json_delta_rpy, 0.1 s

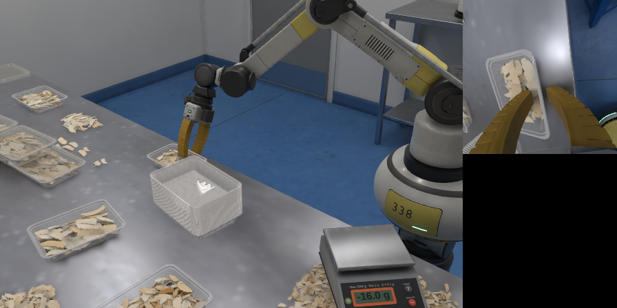R 361 -637 19, 43 0 -90, -90 0 -43, 27. Camera 1180 393 762, -61 -62 -49, -70 71 -4

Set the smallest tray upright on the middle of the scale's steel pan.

{"arm": {"grip": 0.00}}
